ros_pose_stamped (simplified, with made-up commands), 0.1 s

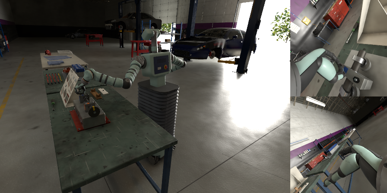R 402 -276 149, 21 98 -5, 98 -20 9, 81, tips 13 -10 103, 18 89 104, 3 90 105. L 122 778 169, 0 0 -100, -57 -82 0, 0, tips 16 -29 90, 17 -45 91, 6 -38 53. Base. Camera -1099 1230 666, 66 -64 -38, -69 -72 2
right_pose: {position: {x: 0.4021, y: -0.2757, z: 0.1488}, orientation: {x: -0.542, y: -0.483, z: -0.554, w: 0.408}}
right_gripper: {position: 0.0806}
right_thumb: {thumb_x: 0.0126, thumb_y: -0.0103, thumb_z: 0.1033}
right_index: {index_x: 0.0178, index_y: 0.0890, index_z: 0.1043}
right_middle: {middle_x: 0.0034, middle_y: 0.0896, middle_z: 0.1053}
left_pose: {position: {x: 0.1223, y: 0.7782, z: 0.1688}, orientation: {x: 0.955, y: -0.297, z: 0.001, w: 0.000}}
left_gripper: {position: 0.0002}
left_thumb: {thumb_x: 0.0163, thumb_y: -0.0286, thumb_z: 0.0899}
left_index: {index_x: 0.0166, index_y: -0.0450, index_z: 0.0905}
left_middle: {middle_x: 0.0056, middle_y: -0.0378, middle_z: 0.0530}
base: {forward: 0.0000, left: 0.0000, turn_left: 0.000}

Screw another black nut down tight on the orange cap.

right_pose: {position: {x: 0.4020, y: -0.2754, z: 0.1490}, orientation: {x: -0.542, y: -0.483, z: -0.554, w: 0.408}}
left_pose: {position: {x: 0.1211, y: 0.7791, z: 0.1659}, orientation: {x: 0.955, y: -0.296, z: 0.000, w: 0.001}}
left_gripper: {position: 0.0000}
left_thumb: {thumb_x: 0.0163, thumb_y: -0.0329, thumb_z: 0.0889}
left_index: {index_x: 0.0167, index_y: -0.0412, index_z: 0.0891}
left_middle: {middle_x: 0.0056, middle_y: -0.0379, middle_z: 0.0529}
